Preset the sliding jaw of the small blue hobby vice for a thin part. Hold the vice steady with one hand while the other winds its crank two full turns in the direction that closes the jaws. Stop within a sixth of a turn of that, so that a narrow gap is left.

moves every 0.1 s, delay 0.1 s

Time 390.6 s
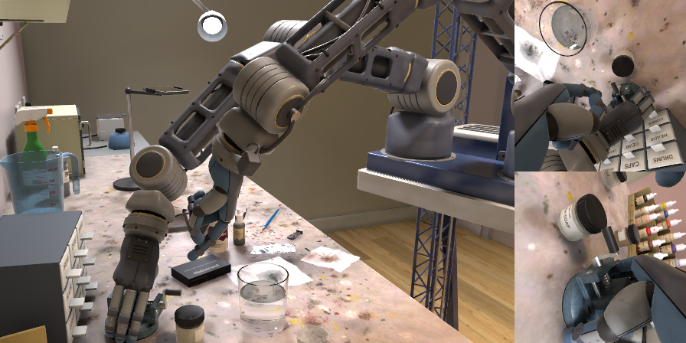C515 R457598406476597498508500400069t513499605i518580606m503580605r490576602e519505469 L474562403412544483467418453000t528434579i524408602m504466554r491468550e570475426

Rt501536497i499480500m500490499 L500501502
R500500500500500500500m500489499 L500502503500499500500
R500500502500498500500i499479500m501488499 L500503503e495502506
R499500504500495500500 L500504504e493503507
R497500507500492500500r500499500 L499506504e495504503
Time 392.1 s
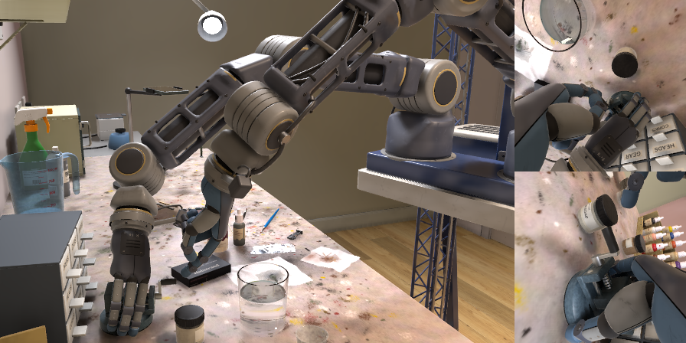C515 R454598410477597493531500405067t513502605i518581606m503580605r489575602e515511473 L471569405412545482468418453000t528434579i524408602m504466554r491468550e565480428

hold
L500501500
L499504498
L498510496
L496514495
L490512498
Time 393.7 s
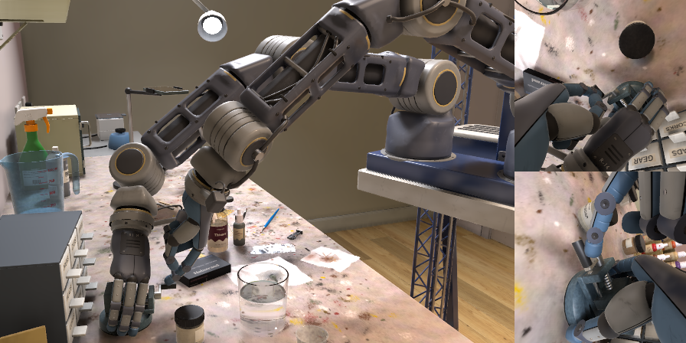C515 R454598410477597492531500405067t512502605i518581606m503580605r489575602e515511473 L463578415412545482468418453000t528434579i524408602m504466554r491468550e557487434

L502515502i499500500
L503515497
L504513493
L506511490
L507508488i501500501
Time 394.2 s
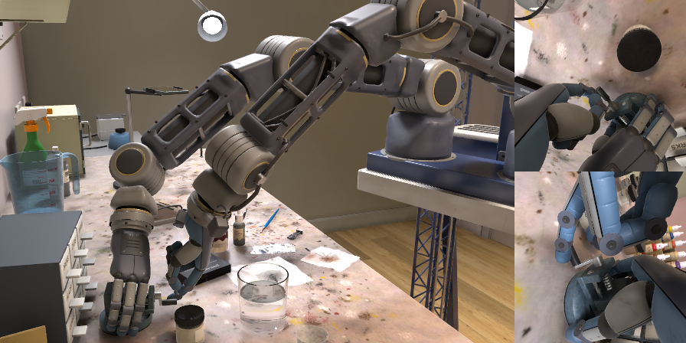C515 R454598410477597492531500405067t512502605i518581606m503580605r489575602e515511473 L465586411412545481468418453000t528434579i523408602m504466554r491468550e557492431

L506503487
L504499487
L503496487i501501500
L503495488i501502500
L502492489i501501500
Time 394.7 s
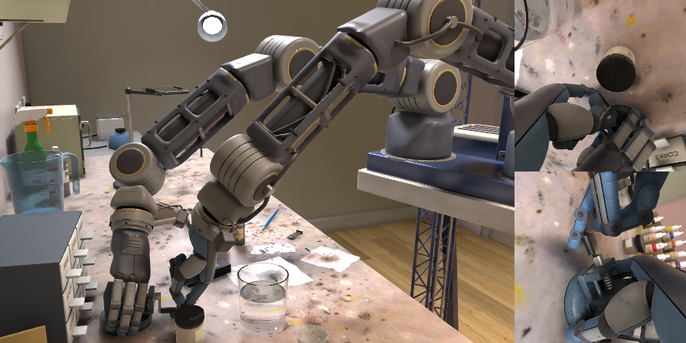C515 R454598410477597492531500405067t512502605i518581606m503580605r489575602e515511473 L466586405412545482468418453000t528434579i524407602m504466554r491468550e558493427

L502488490
L502484494
L502482497
L500482502
L499483506
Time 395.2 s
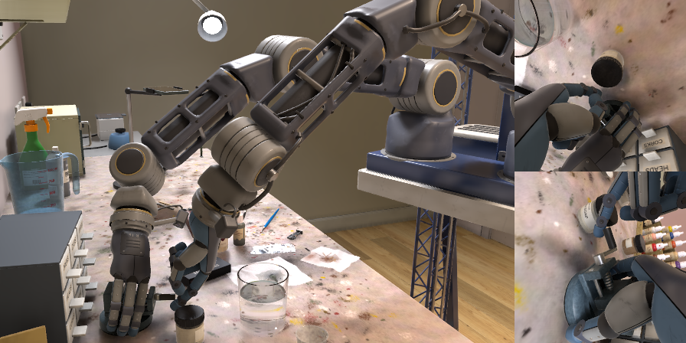C515 R454598410477597492531500405067t512502605i518581606m503580605r489575602e515511473 L467578403412545482468418453000t528434579i525407602m504466554r491468550e560489427

L497483510i499502500
L495486512
L494492515
Rt502532497m501487500r501497500 L496498515i499499500
L497503514
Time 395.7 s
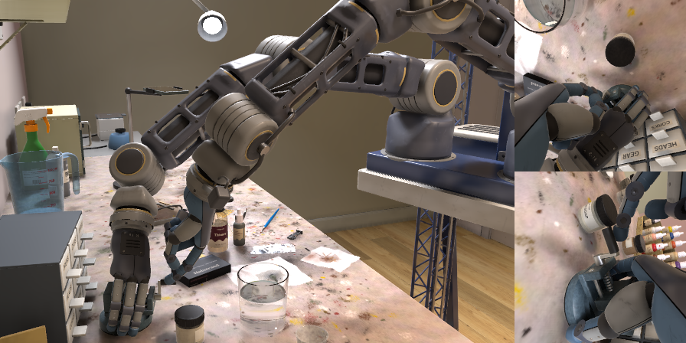C515 R454598410477597492532500405067t512501605i518581606m503580605r489575602e515511473 L464573409412545482468418453000t528434579i525409602m504466554r491468550e559485432

L497505513i499499500
L498508512
L499510511i499499500
L500513508
L501514504i500499500
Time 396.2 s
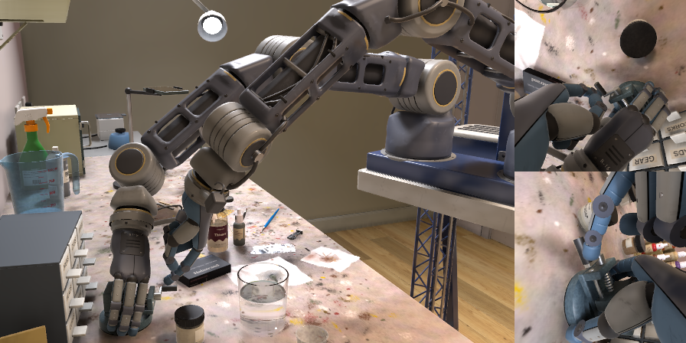C515 R454598410477597492531500405067t512501605i518581606m503580605r489575602e515511473 L463578415412545482468418453000t528434579i523408602m504466554r491468550e557488434

L503515499
L504514495i501500500
L506513492
L507511490
L506505487i502500500
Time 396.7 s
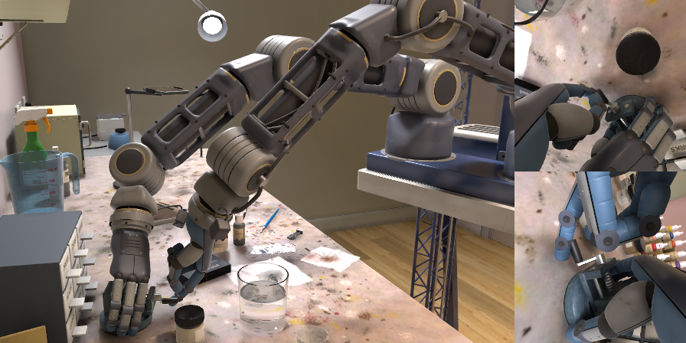C515 R454598410477597492531500405067t513501605i518581606m503580605r489575602e515511473 L465586412412545482468418453000t528434579i523407602m504466554r491468550e557492431

L503500486
L502498487
L503497487
L503493489i500501500
L503490490
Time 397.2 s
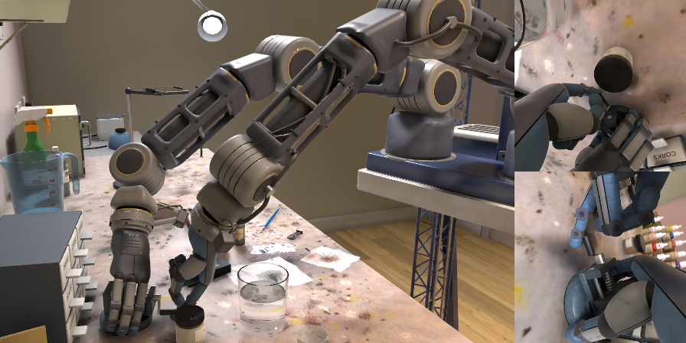C515 R454598410477597492531500405067t513501605i518581606m503580605r489575602e515511473 L466586405412545482468418453000t528434579i525407602m504466554r491468550e558493427

L503486492
L502484495i500502500e506492497
L501482499
L501482503
L498484508i499501501
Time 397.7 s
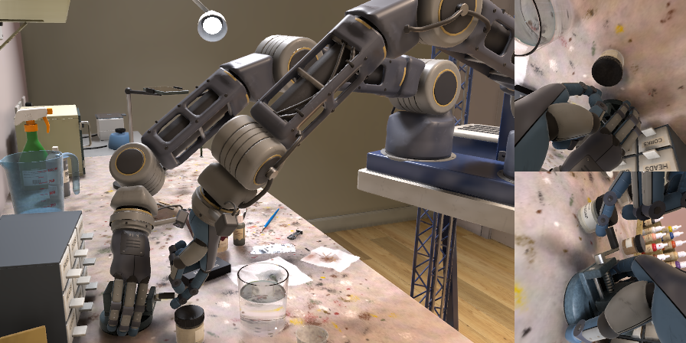C515 R454598410477597492531500405067t513501605i518581606m503580605r489575602e515511473 L467578402412545481468418453000t528434579i525408601m504466554r491468550e561488427

L495486510
L496491509i498501501
L498495507
hold
hold
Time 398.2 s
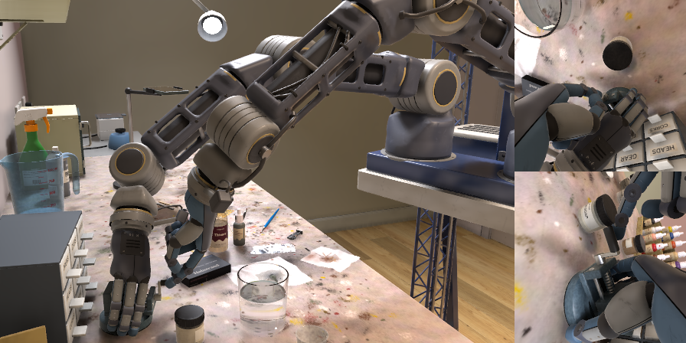C515 R454598410477597492532500405067t513501605i518581606m503580605r489575602e515511473 L465574406412545482468418453000t528434579i524409602m504466554r491468550e560486430

hold
R501501502t501516500i499489501m500493500r500498500 L502498500i500499500
Rt499500500i500499500m500499500r500499500 L503496499
Rt500498500i500502500m500502500r500502500 L505494498
R501500501t500497500m500504500r500505500 L507492498i501500500
Rt500494499i500506499m500509500r500515500 L509488497
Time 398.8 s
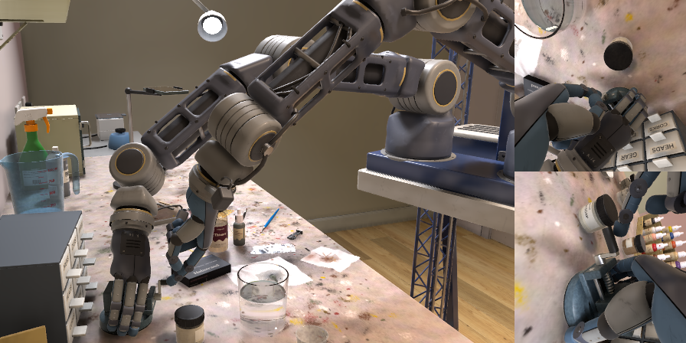C515 R454598411477597492531500405071t512498605i518583605m503582605r489577602e515511473 L466572405412545482468418453000t528434579i524408602m504466554r491468550e562484430

R501498501t500492499i500507499r500512500 L510485496
R501492501i500506499 L512483494
R500485501m500501500 L513479493
R501476501r500501500 L514477493
R502470502e506479499 L514476493
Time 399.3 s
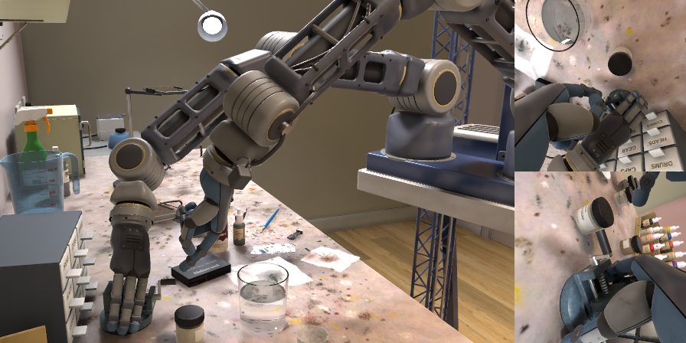C515 R454592411477597492531500405081t512490603i518590604m503590605r489590602e515506473 L473562402412545482468418453000t528434579i524408602m504466554r491468550e567475429

R503462505t500499500i500499500e507472501 L513476493
R504457508e508467504 L512478494
R505459512e508467507 L510481495
R506467514e508471508 L509486496
R505477512 L506490497
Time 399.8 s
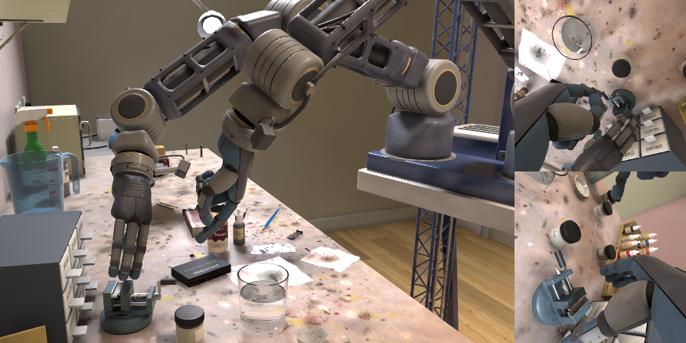C515 R456574415477597492531500405081t512489603i518589604m503590605r489590602e520489476 L478552399412545482468418453000t528434579i524408602m504466554r491468550e573468429

R503486508 L503493499
R502494505 L502496500
hold
hold
R501500500
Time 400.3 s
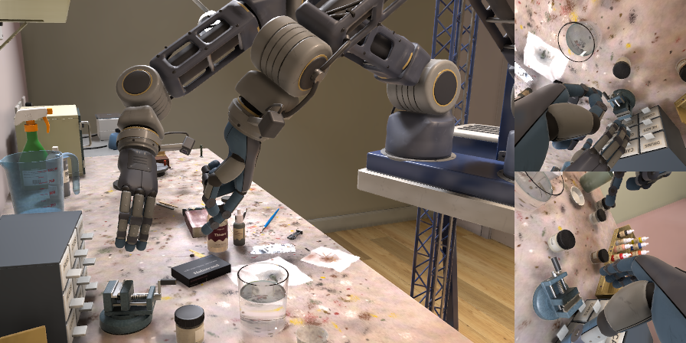C515 R456569418477597492531500405081t512489603i518589604m503590605r489590602e521486478 L479550398412545481468418453000t528434579i524408602m504466554r491468550e574467429

hold
hold
hold
hold
hold
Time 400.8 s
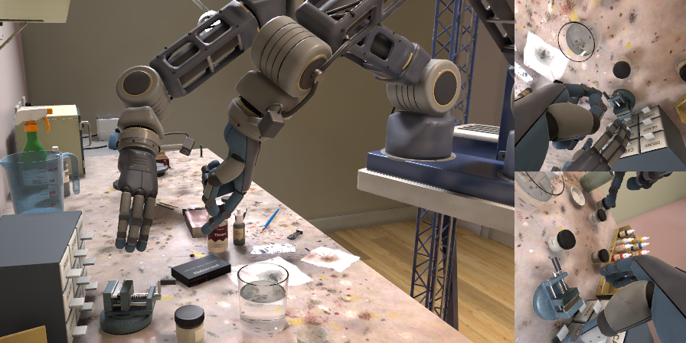C515 R456569418477597493531500405081t512489603i518589604m503590605r489590602e521486477 L479550398412545482468418453000t528434579i524408602m504466554r491468550e574467429

hold
hold
hold
hold
hold
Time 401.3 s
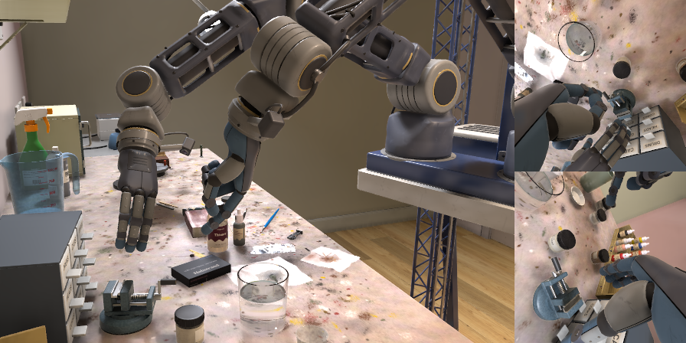C515 R456569418477597493531500405081t512489603i518589604m503590605r489590602e521486477 L479550398412545482468418453000t528434579i524408602m504466554r491468550e574467429

done
